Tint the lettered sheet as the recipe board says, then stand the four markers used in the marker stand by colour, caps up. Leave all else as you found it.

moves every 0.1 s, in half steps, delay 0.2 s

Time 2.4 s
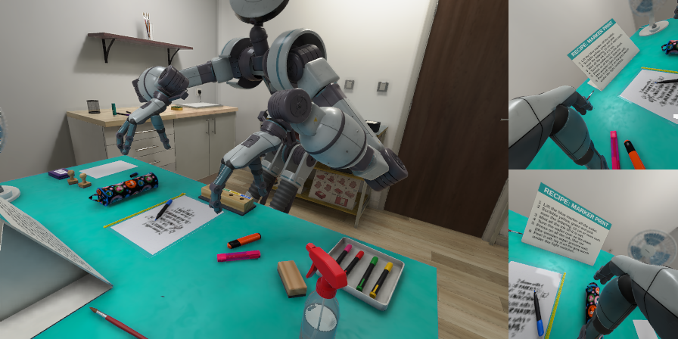C520 R409561466500600499419500441119t521486652i530630654m506630655e368521579 L496570397500600500581500559119t521513652i530370654m506370654e612566451

hold
B498498503
B494493511
B488485523
B483478534
B478472542
B475467549
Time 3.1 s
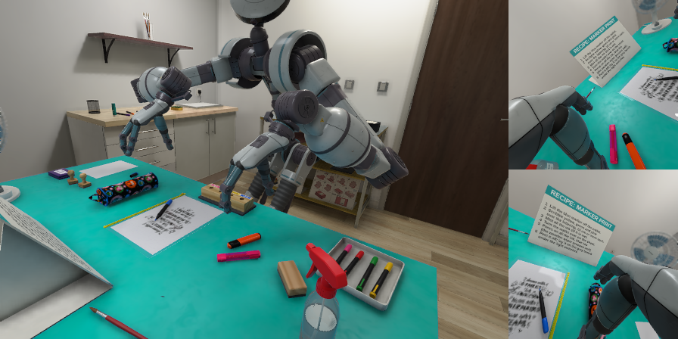C520 R415562466500600500423500436119t521486652i530630654m506630655e367521577 L506571402500600501577500564119t521513652i530370654m506370654e618566463

B473464553
B472464554
B473465552
B476468549
B479472542
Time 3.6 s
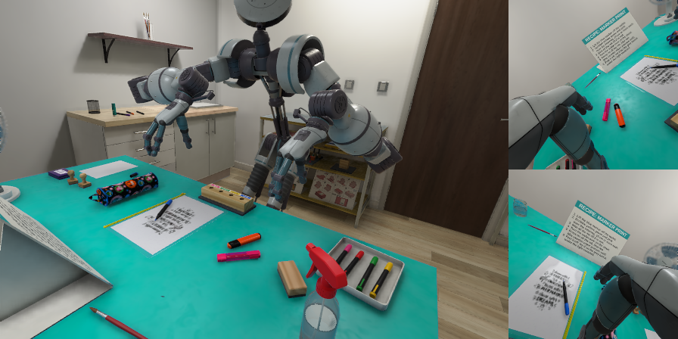C520 R434561470500600500436500423119t521486652i530630654m506630655e367521570 L536570424499600500564500577119t521513652i530370654m506370654e634566505

B483478533
B488485523
B494493512
hold
hold
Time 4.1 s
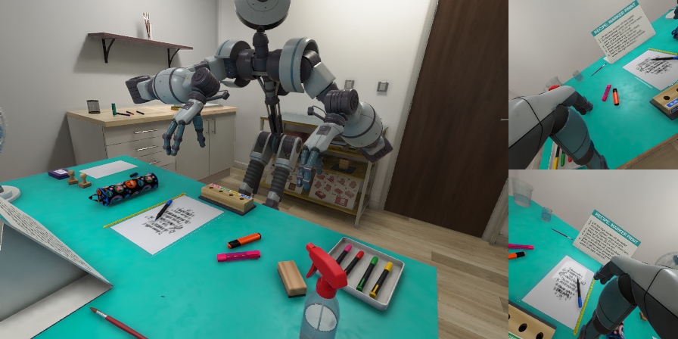C520 R444561474500600499445499416119t521486652i530630654m506630655e367521565 L551570440499600500555501584119t521514652i530370654m506370654e640566530

hold
hold
hold
hold
Ri498500500m500488500
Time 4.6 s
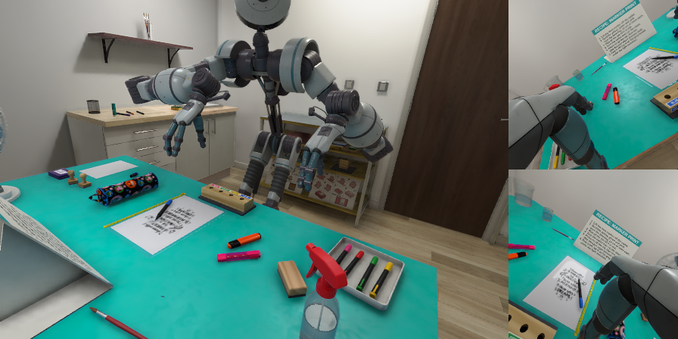C520 R444561474500600500445500417119t521486652i530630654m506630655e367521565 L550570439500600500555500583119t521514652i530370654m506370654e640566530

Ri495500500m500458491
Ri493500499m501433464
Ri494500499m503442446
Rm501469455
Rm500493477
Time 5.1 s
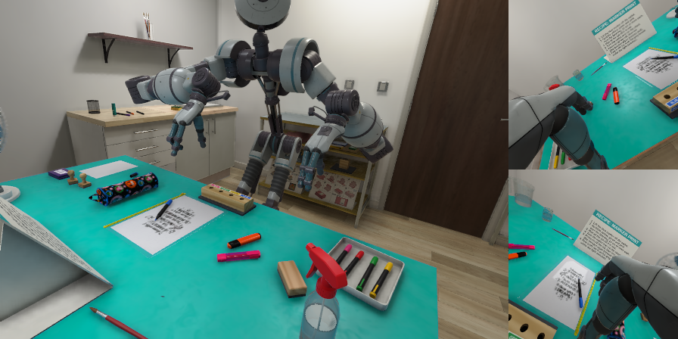C520 R444561474500600500445500417087t521486652i523629653m507558610e367521565 L551570439500600500555500583119t521514652i530370654m506370654e640566530

Rm501499489
Rm501499494
hold
hold
hold
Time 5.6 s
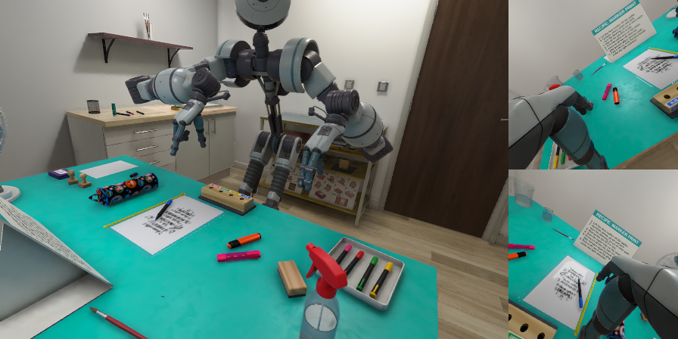C520 R444561474500600500445500417085t521486652i522629653m509554593e367521565 L551570439500600500555500584119t521514652i530370654m506370654e640566530

Li502500500m501500500
Li503500500m502500500
Li503500500m503500500
hold
hold
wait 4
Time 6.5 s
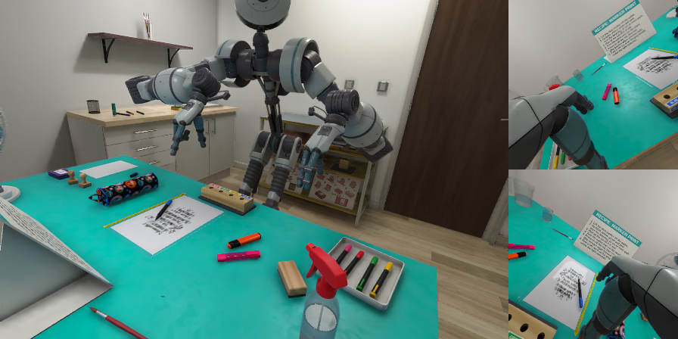C520 R444561474500600500445500417085t521486652i522629653m509554593e367521565 L551570439500600500555500584119t521514652i533371654m509370654e640566530

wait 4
R498504499500504500500t500501500i500495501 L504500498500496500500i500503501m500501500
R496508495500508500500t500504501i500489502 L509500494500492500500t500496501i500507501m500504500
R492514491500514500500t500507502i500487502 L517500491500484500500t500493501i500510501m500508500
R488518486500522500500t500509501i500487501 L524500485500476500500t500490501i500510500m500510500
R485526483500530500500t500511500i500489500 L531500483500468500500t500490500i501510499m500510500
R485530481500534500500t500511500i500489500 L536502480500462500500t500490500i501510500m500510500
R483534479500536503500t500510500i500490494e525522474 L539502479498462499500t500490500i500510500m500511500
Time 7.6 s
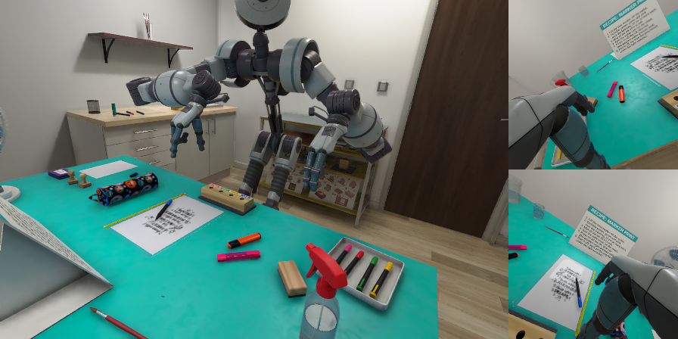C520 R442565471501600499432500426065t522497654i522611655m509554593e370525563 L556570436499600500540500592100t522503653i533385655m509381654e638567531

R483532479500536503500t500510500i501489488e525516471 L539500479498462499500t500489500i500510500m500511500
R483532479500536503500t500509499i502490484e520502470 L539500479498462499500t500489500i500511500m500511500
R483534479500536500500t500510493i502491487e517490468 L537502478500462500500t500489500i500511500m500511500
R481530478500536500500t501510486i502492493e516482467 L537500478501462498500t500489500i500511500m500511500
R480532480502536501500t502511481i501491497e516482467 L539502479500460497500t500490500i500511500m500511500
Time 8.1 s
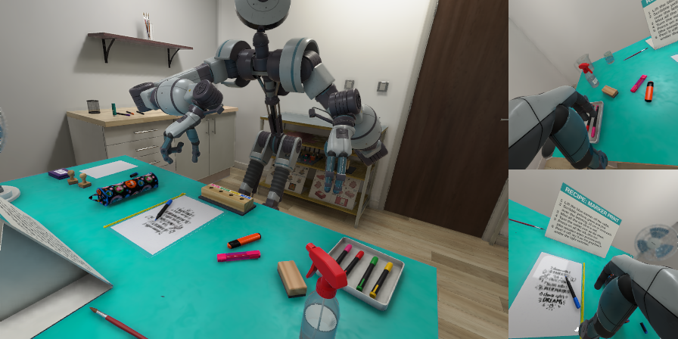C520 R437574466500600500412500453040t522513652i524593638m509554593e375527555 L566570430499600500506500600067t522487653i534402655m509398654e635571531

R482532481502536501500t502509486i501494499e518482466 L540500478500460497500t500491500i500511500m500511500
R482534481499536502500t501509493i501494499e518484466 L539500479498462499500t500491500i500511500m500511500
R483538479499536502500t500509499e520486467 L537500478498462499500t500491500i500511500m500511500
R481548478500536500500t500508500i500498500e523490467 L537502478501462498500t500490500i500506500m500511500
R481560478500534500500t500504500e524488465 L538500476501462498500t500490500i500505500m500505500
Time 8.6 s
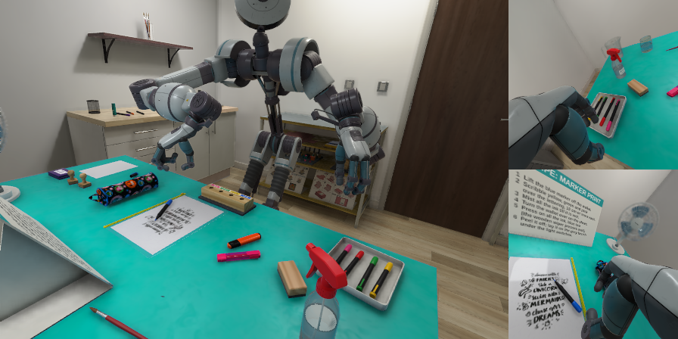C520 R433582461500600500402500481021t524528633i526583635m509554593e380524547 L575571425499600499474500597038t522473653i534417655m509414655e631573528

R483576482500534500500e526488467 L539500479501462498500t500494500i500501500
R485576483500530500500e526496469 L539500479498462499500t500496499i499505499m500503499
R487564485500524500500t500501499i500496499m500500499e526512479 L537498478498462499500t499500500i500501500m500502500
R490552493500516500500t500499500i500499500m499500500e520522490 L533502483501466498500t500497500m500502500
R496530495499510502500t500501499i500499499 L528498483501472498500t500493499i500502499m500502499
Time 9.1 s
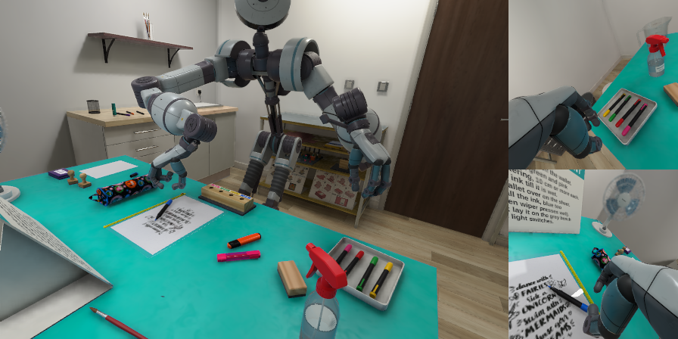C520 R428599456500600500401500511014t524533633i526582635m509554593e386523539 L585571419499600499442500582019t522463653i533425654m509423654e627574522

R498514499t500501500i500502500m500500501 L519500489500480497500t500499500i500499500m500501500
L512500494498488499500t499500500
Ri500501501 L507500498t500502501
L503500500500498500500
hold
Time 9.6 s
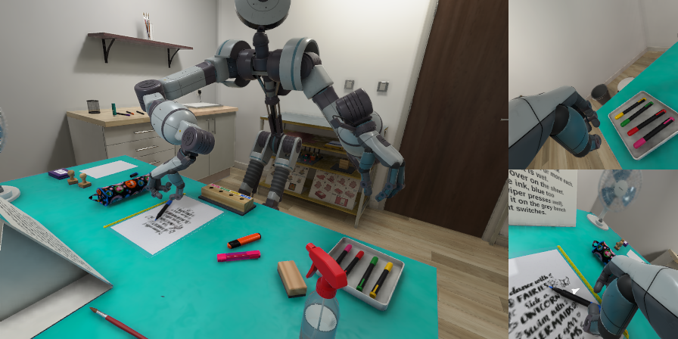C520 R428605455500600500401500517013t524535633i526581635m509554593e388525539 L591571416500600500427500569016t521460653i534424654m509424654e624574518

hold
hold
hold
R500506490
R499516482
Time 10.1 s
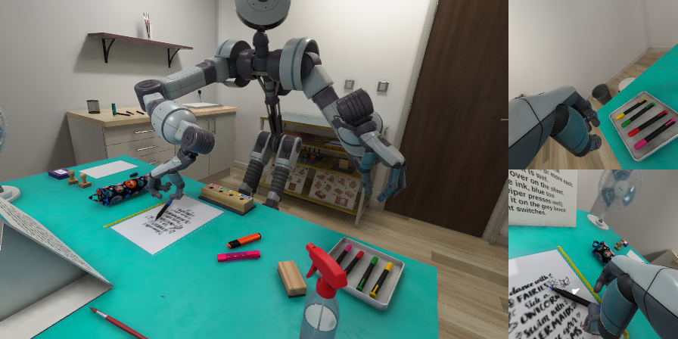C520 R427605455500600500401500517013t524535633i526582635m509554593e388525539 L591571416500600500427500568016t521461654i534424655m509424654e624574518

R499526474
R501532473
R501532478
R502528491
R501518498
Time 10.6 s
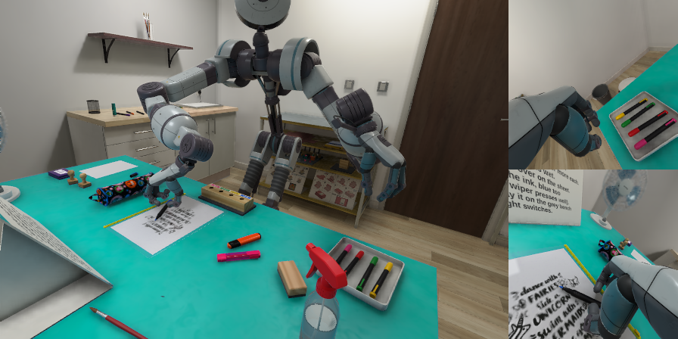C520 R427612449500600500401500517013t524535633i526582635m509554593e393528535 L591571416500600500427500568016t521461654i534424655m509424654e624574518

R499512502
hold
hold
Ri499501501
hold
Ri499502501
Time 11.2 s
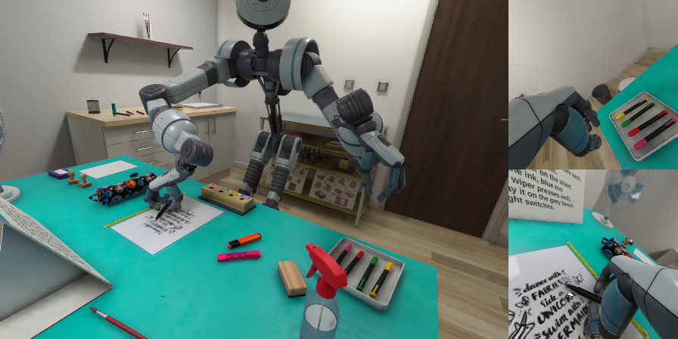C520 R427614449499600500401499517012t524535633i526581635m509554593e394530536 L591571416500600500427500568016t521461654i534424655m509424654e624574518

Rt500501500i500500501
R500502500t500505500i500496501
hold
Ri500496500
Ri501496500
Rt500501500i501496500
Rt500502500i500496501
Rt500503500i500496501
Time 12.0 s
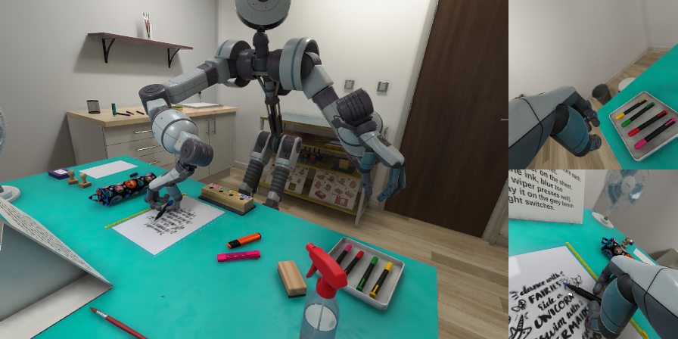C520 R427614449499600500401500517004t524540633i527575635m509554593e394530536 L591571416500600500427500568016t521461654i534424655m509424654e624574518

Rt500504500i500496501
Rt500501500i500499500
Rt500503499i500497499m500500498
Rt501505498i501496498m500499496
hold
